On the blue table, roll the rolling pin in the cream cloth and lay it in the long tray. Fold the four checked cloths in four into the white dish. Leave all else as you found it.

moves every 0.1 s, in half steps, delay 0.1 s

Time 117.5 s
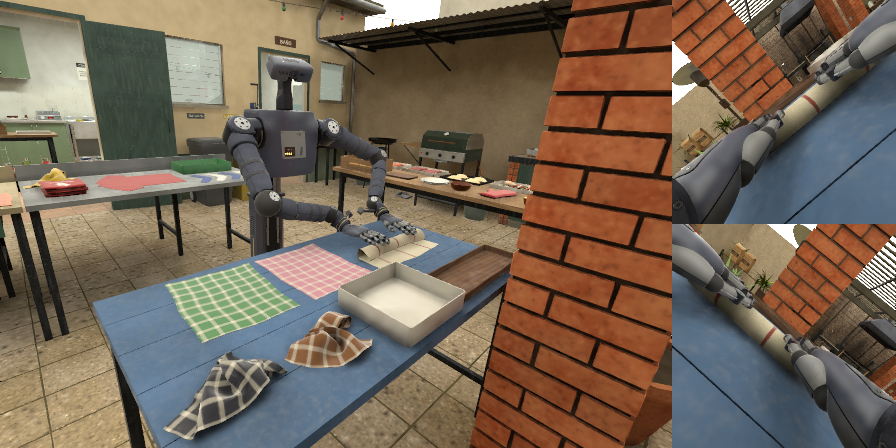C518 R540633565539588473573452450029t555604574i526643596m504653602r482645598l460623585e443579540 L572632597525588461452547574030t556396574i527356597m504347602r483355597l460377585e558556699

R500508500l500501499
R499504502l500501498 L500502500
L501504498
Ri501499502
hold
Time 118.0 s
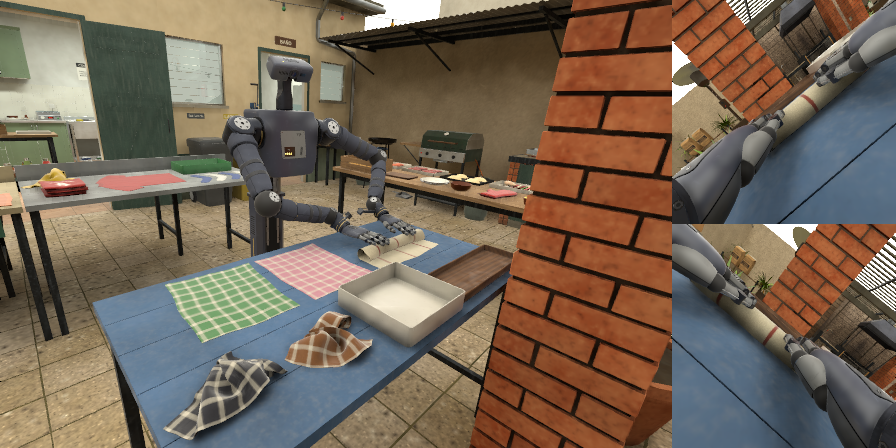C518 R539634566539588473573452451030t555604574i526644596m504653602r482645598l460624584e443579541 L572633597526588461452547574030t556396574i527356596m504347602r483355597l460377585e558556699

Rl500500498
Ri500498502l500500497 Li500501500
Rl499501496
R501504498l500500498
R502504496i500497503l500500501 L503502497i500501501
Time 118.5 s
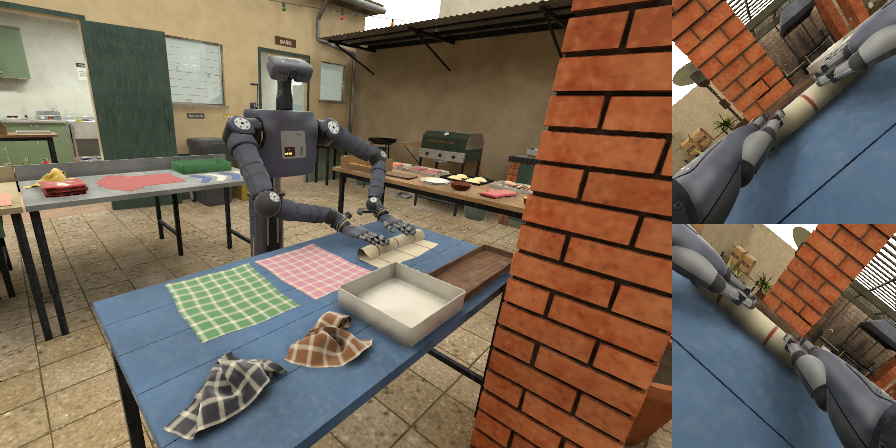C518 R540634566539588473573452451030t555604574i527645595m504653602r482645598l460624581e443579541 L572633597526588461452547574030t556396574i527356596m504347602r483355597l460377585e558556699

R505504493l500501501 L507502494
R512504488i500497504l500499502 L512502488
R516504483l501498503 L518504484i500501501
R519502480i500496505 L519504482i500500501
R519504480l500498503 L517502481l500501502
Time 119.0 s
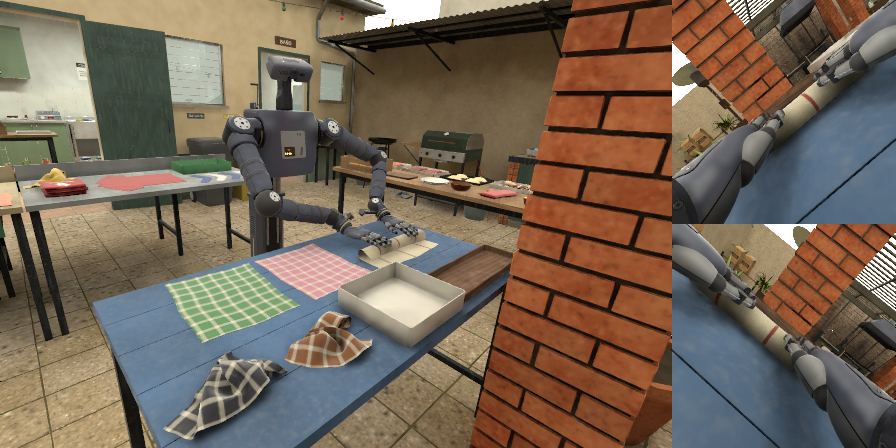C518 R542634563540588473573452451030t555604574i527645596m504653602r482645598l460624583e444579541 L575633594526588461452547574030t556396574i527357597m504347602r483355597l460376584e559557697

R517504481l500498502 L519502482
R517504481l500498502 L519502482
R518506479 L517504481l500501500
R519506480 L519506480
R519504480 L519506482
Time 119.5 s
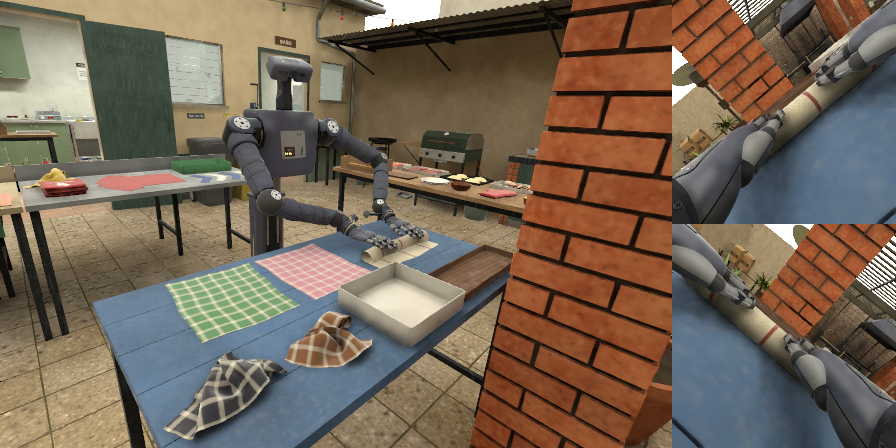C518 R548634557540588473573452451029t555604573i527642598m504653602r482645598l460622586e446577541 L580633588526588461452547574030t556396574i527357597m504347602r483355597l460376584e560559693

R519504480 L517506481499500502500i500500499
R519506480501500503500t500499502i500499501 L517506481
R519506480l500501499 L519508482l500500499
R518508479t501498504i500502498 L519506482t500500502l500500498
R518508477i500502497 L519506482l500499497
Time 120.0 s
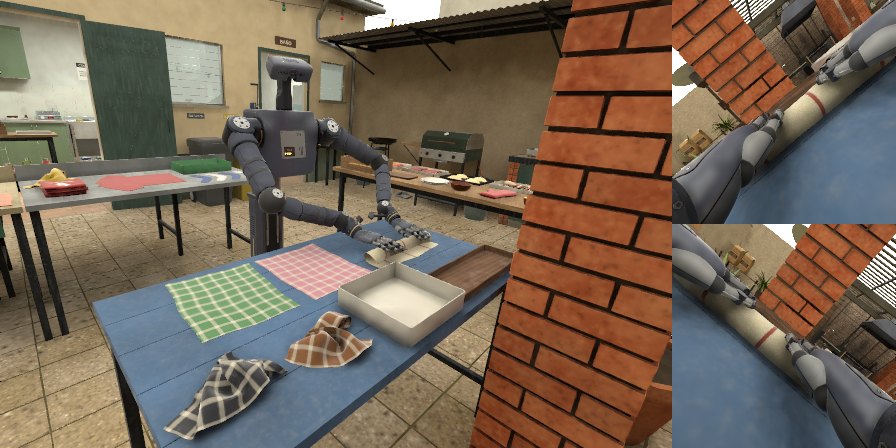C518 R552634552540588474572452450027t554605572i527641599m504653602r482645598l460623585e448576541 L585633583526588460452548574029t556395573i527357596m504347602r483355597l461378587e560561689

R520508478t502497505 L519508482t499501503l499498495
R520508478i500501499 L520508483t500502503l499497494
R518508479 L519508482t501502503l499497495
R518510479t502497504 L520508483t501502503l500498497
R520510478t502496504 L520508483t500502504l500499499
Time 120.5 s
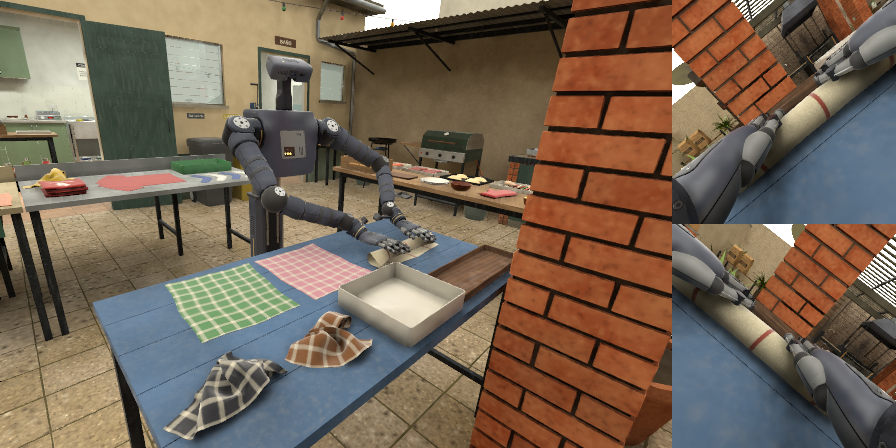C518 R557633548540588474572452450028t555605573i527644597m504653602r482645598l460623585e451575542 L589633578525588460452548573029t556395573i527357596m504347602r483355597l460377586e561562684

R520510478500502504500t503496504 L521510481t501502503
R518510477t502496504 L521510481t501503503
R519510480 L520510483t501503504l500499498
R519510480 L519510482t500502503
R519510480 L519510482t500501502
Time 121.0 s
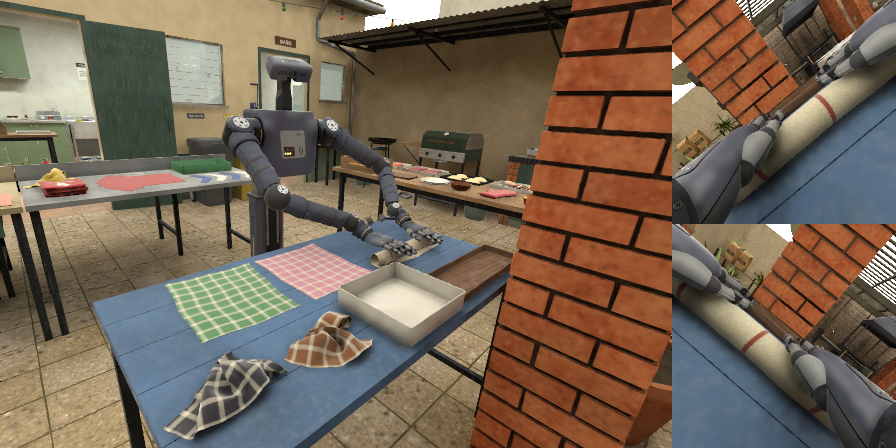C518 R562633542540588474572453449030t554603575i527643597m504653602r482645598l460623585e454573543 L594632573525588459451548573030t556397576i527357596m504347602r483355597l460377586e562563679

R519510480 L519510482l500499499
R519508482t502498502 L519510482
R520508483 L520508483l499498498
R521508481t500500501 L520508483t500500501l499498498
R519508480t499500500 L521508481
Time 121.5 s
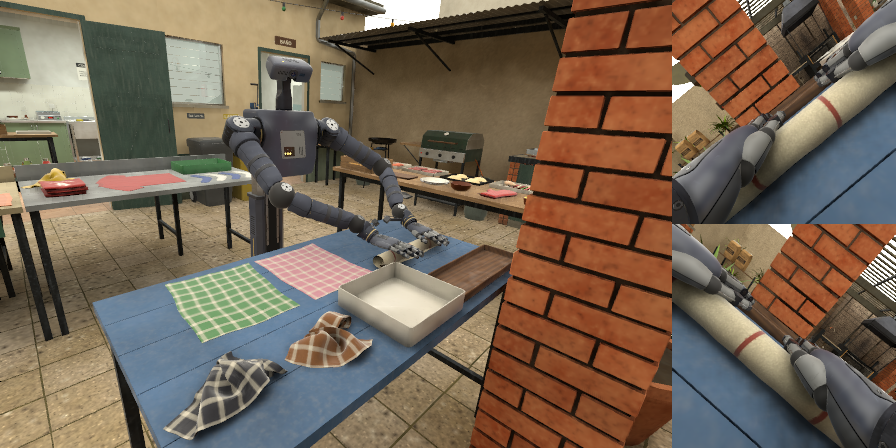C518 R567632537539588475572453449031t555602576i527643597m504653602r482645598l460623585e457572545 L599632568525588460451547574031t556397576i527357596m504347602r483355597l460377585e562564674

R519508480t498501500 L520510483t499499499
R520508478t498501499 L522510483l500501500
R519508480t498501499 L520510483500498500500t500500499l500501501
R513510484t497501499 L516510487
R509510489t498501499 L509510493
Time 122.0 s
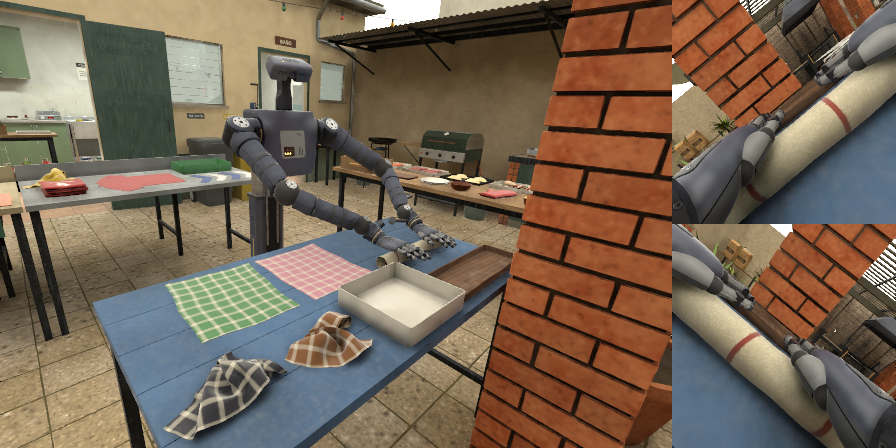C518 R571632532539589475573453449029t552604575i527643597m504653602r482645598l460623585e461570547 L604631563525588460450547573030t555396575i527357596m504347602r483355597l460377584e563564669

Rt500501499 Lt501500500
hold
Lt501500499
Rt499500500
Rt500500501
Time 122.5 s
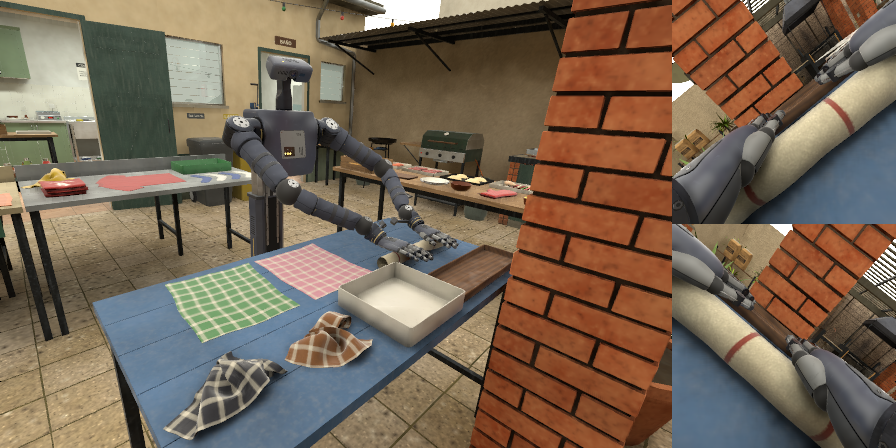C518 R572632532539589475573454449028t552605574i527643597m504653602r482645598l460623585e462570548 L604631562525588460450547573029t555396574i527357596m504347602r483355597l460377585e563564668

R502510496499500502500
hold
R500508496t499500500 L498510499
Rt499500500 Lt502501501
R500504496 L498506499
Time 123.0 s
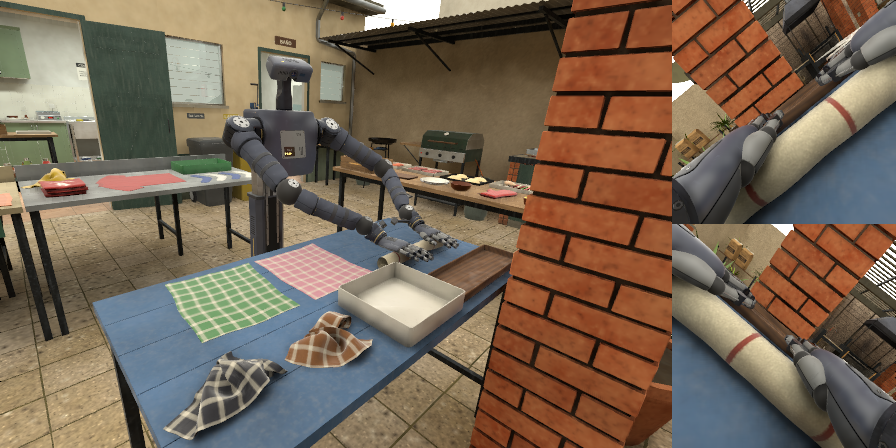C518 R572632532539589475573454450028t552605574i527643597m504653602r482645598l460623585e462570548 L605631562525588460450547573029t555396574i527357596m504347602r483355597l460377585e563564668

R500498496t501499500 L498498499
R499484497497500501500 L500484500503500497500
R498464499 L497466501
R496448500500500504500t501500500 L495452502504500500500t499499500
R490438498503502508500e493468460 L492448503507500503500
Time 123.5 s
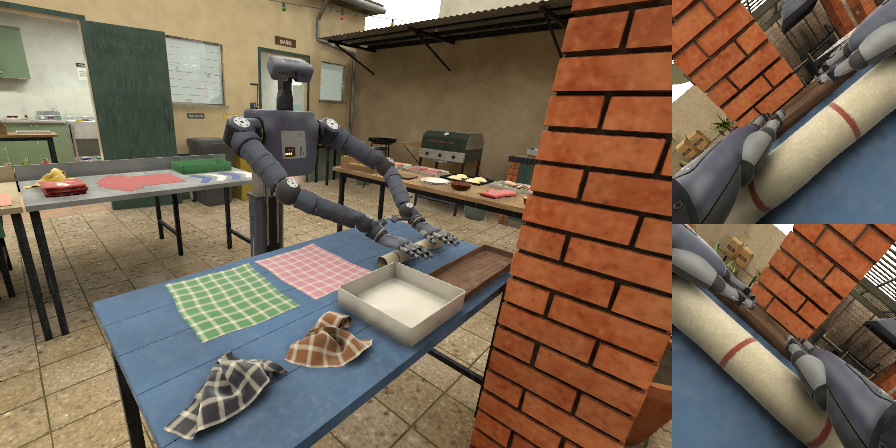C518 R572627531537589474574454450029t552604574i527643597m504653602r482645598l460623585e460567543 L604627562526589462451546574030t557397575i527357596m504347602r483355597l460377585e566558669

R481436494505502509500t502500500e485464453 L487450499508498506500
R469440487507502509500t503500500e474464448 L484456497510496507500t497499500
R455444479507502509500 L480458496512494507500t496499500
R444446472508502512500 L474460494511494509500t498499500
R439450470508502512500 L471466492509496508500t502501500e511458483
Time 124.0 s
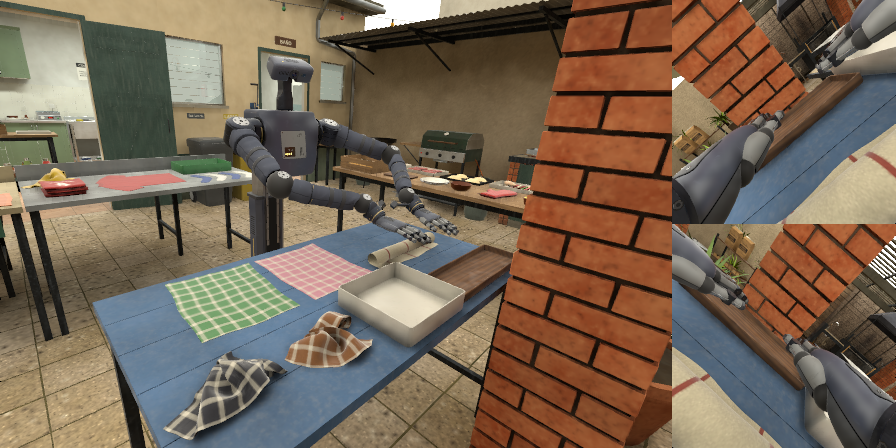C518 R561609527528594479576465446029t557604574i527643597m504653602r482645598l460623585e452558529 L599613562521594472445535576029t553395575i527357596m504347602r483355597l460377585e571544668

R435454468509502510500 L473472493510496507500e509464484
R436462466508502512500 L475476492512496507500
R438468467508500512500e450468459 L480480491511496509500
R440472468507500509500e450468464 L482484490508496508500
R440478468506502507500e448476469 L484488491505496504500
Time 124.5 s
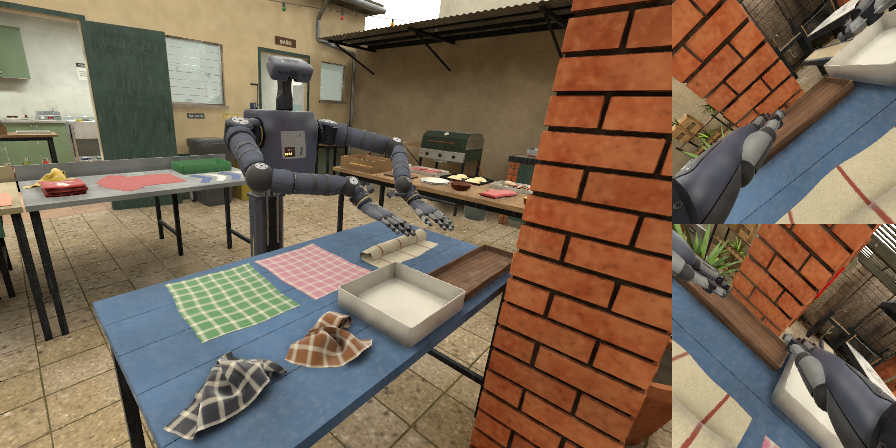C518 R545599520519597485578476443029t557604574i527643597m504653602r482645598l460623585e437549517 L593607561516597481440524576030t556396574i527357596m504347602r483355597l460377585e573536664

R442480469504502506500e446484475 L486490492506496502500
R440482468504502506500e445482477 L486490492505496504500
R439482465504502506500e444478478 L489490491503498503500
R439482465504502506500e443478480 L489490491503498503500
R439484465504500506500e442480484 L488492493505496504500
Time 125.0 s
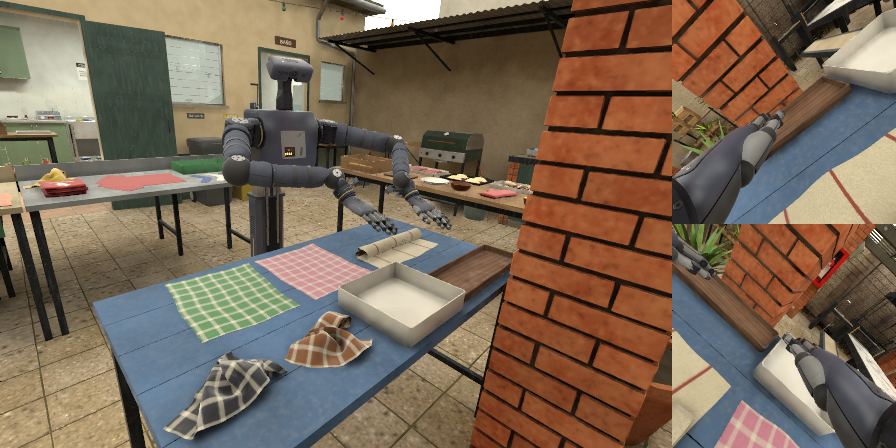C518 R526593510513599489578483440029t557604574i527643597m504653602r482645598l460623585e422544510 L589604558512598486437519575030t556396574i527357596m504347602r483355597l460377585e573534660

R437486465504500506500e436480486 L488492493506496502500
R436486462504502506500e437478489 L491492492504496502500
R434490461504502506500 L491494492503498503500
R434492461504502506500 L491496492503498503500
R432492460504502506500 L492496492505496504500
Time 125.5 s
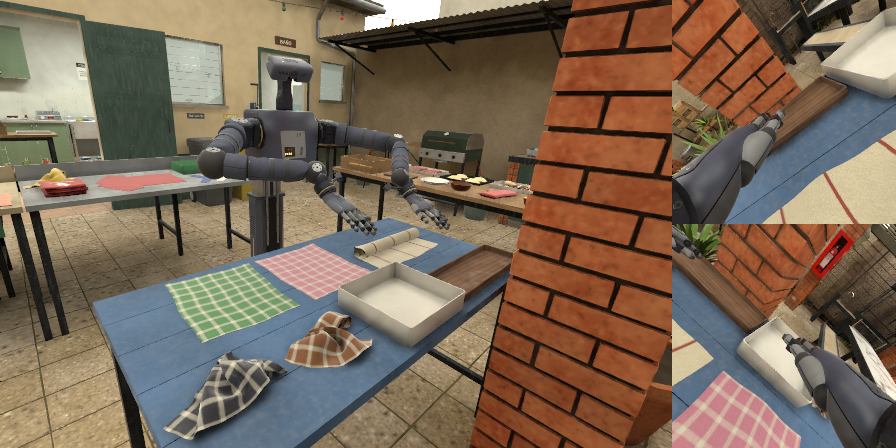C518 R509590501509599492579488439029t557604574i527643597m504653602r482645598l460623585e404539508 L586602556510599490434514574030t556396574i527357596m504347602r483355597l460377585e573533656

R439494465505500504500 L494496493
R450498470503500503500 L494498493503498503500
R464500478503502503500 L497500497
R479500487 L498500499
R490498493 L500500500
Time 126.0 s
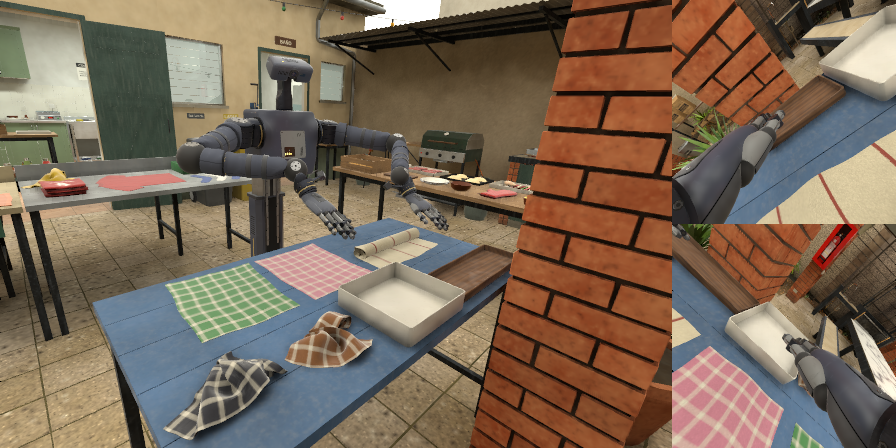C518 R495589493505600495578493438029t557604574i527643597m504653602r482645598l460623585e393537509 L585602555508599493432511573030t556396574i527357596m504347602r483355597l460377585e572533654

hold
hold
hold
Lt504502501i500502503m500500501
Lt520521513i498510511m500507507r500503503l501501501
R500500500 Lt520550532i496519518m500519516r502512512l503504505
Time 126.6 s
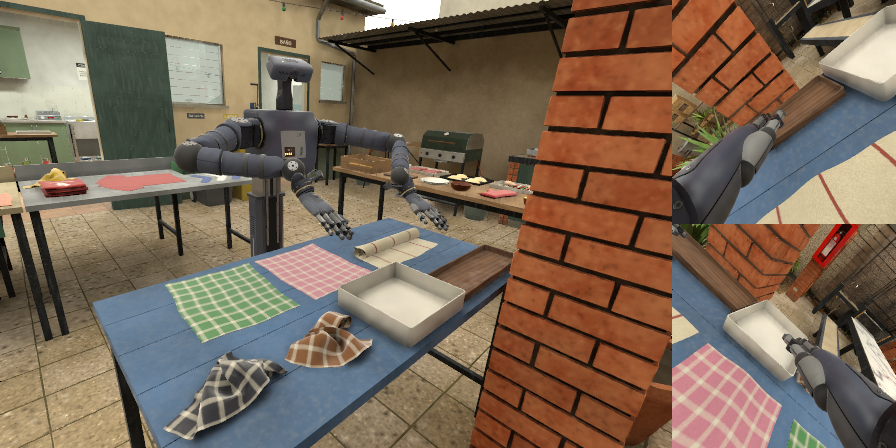C518 R495589493505600495578493438029t557604574i527643597m504653602r482645598l460623585e392536509 L585602555508599493432511573033t563401577i526360601m504348604r483356598l460377585e572533654

Lt495577544i496527520m500534519r504526519l506509510
Lt451589537i497526516m499532515r504530519l509515514
Lt446562519i498517509m500526507r502517510l508512510
Lt459537502i499509504m500514502r501513505l505506505
Lt483516497l502503503
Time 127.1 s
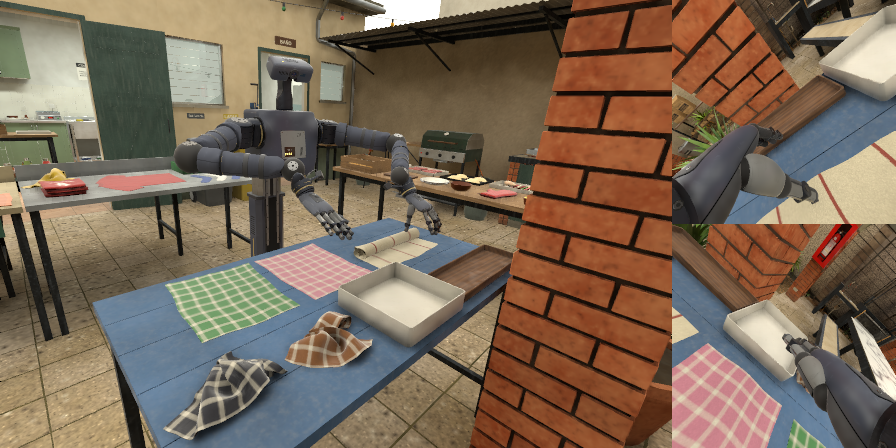C518 R495589493505600495578493438029t557604574i527643597m504653602r482645598l460623585e392536509 L585602555508599493432511573096t523504625i521392623m504392625r487388620l470392600e572533654

Lt492508498l502503502
Rt501499500i500499500 Lt496503499
Rt512489507i498493508m500496505r501499501 Ll501501501
Rt521461525i497482517m500485514r502492508l501498503
Rt507432541i496474521m500469520r503480516l505493509
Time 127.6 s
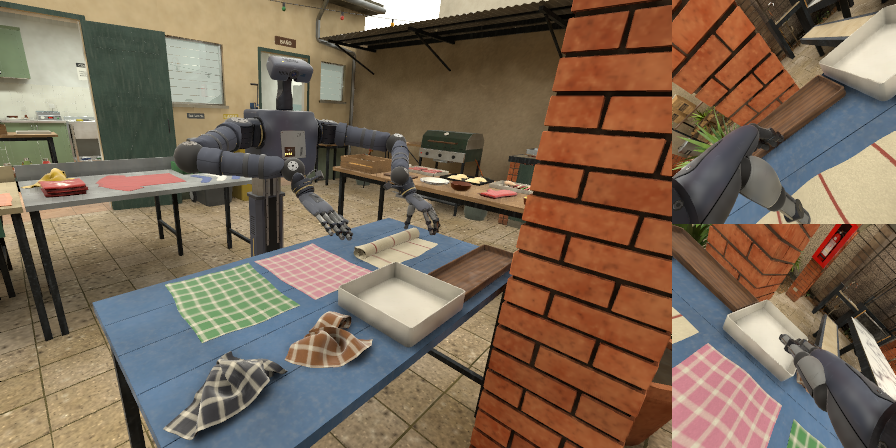C518 R495589493505600495578493438036t570590583i525636606m504648608r483642600l460623586e392536509 L585602555508599493432511573096t515512623i521394624m504394625r487393621l472395602e572533654

Rt469413543i496474517m500465517r504471519l509486514
Rt444426526i497480510m500470508l510485513
Rt450452507m500484503r502483507l506490508
Rt473476498r501491503l503495504
Rt489490497
